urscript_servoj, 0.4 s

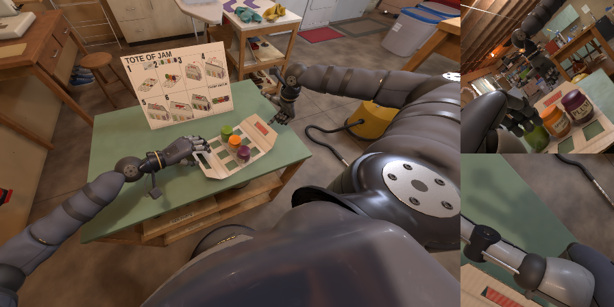R joints 85 79 -98 103 84 -77 112, 451 -407 67, -2 58 -81, 6 -81 -58, 11, tips 123 19 42, 21 48 124, 6 40 64, -10 37 59, -21 38 55. L joints 48 36 -73 109 97 -23 -44, 422 -78 87, 7 -60 -79, -9 79 -61, 51, tips 15 -12 124, 21 -77 125, 4 -78 125, -13 -78 121, -28 -80 109. Torso joints 603. Base. Head -28 57. Camera 111 -32 561, 48 -25 -84, -46 -89 0
servoj([1.4783, 1.3800, -1.7045, 1.8036, 1.4724, -1.3507, 1.9470]) # right
rq_move(227) # right
set_thumb([0.123, 0.019, 0.042]) # right
set_index([0.021, 0.048, 0.124]) # right
set_middle([0.006, 0.040, 0.064]) # right
set_ring([-0.010, 0.037, 0.059]) # right
set_little([-0.021, 0.038, 0.055]) # right
servoj([0.8313, 0.6287, -1.2685, 1.9079, 1.6935, -0.4090, -0.7594]) # left
rq_move(120) # left
set_thumb([0.015, -0.012, 0.124]) # left
set_index([0.021, -0.077, 0.125]) # left
set_middle([0.004, -0.078, 0.125]) # left
set_ring([-0.013, -0.078, 0.121]) # left
set_little([-0.028, -0.080, 0.109]) # left
set_torso([0.603])
set_base([0.000, 0.000, 0.0000])
set_head([-0.4803, 0.9962])

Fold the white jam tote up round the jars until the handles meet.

servoj([1.4919, 1.3773, -1.6909, 1.8315, 1.4820, -1.3787, 1.9702]) # right
rq_move(231) # right
set_thumb([0.123, 0.018, 0.042]) # right
set_index([0.021, 0.045, 0.123]) # right
set_middle([0.006, 0.040, 0.065]) # right
set_little([-0.020, 0.038, 0.055]) # right
servoj([0.8644, 0.6079, -1.2875, 1.9132, 1.6558, -0.3933, -0.6950]) # left
rq_move(153) # left
set_thumb([0.015, -0.024, 0.123]) # left
set_index([0.021, -0.077, 0.126]) # left
set_base([0.000, 0.000, -0.0006])
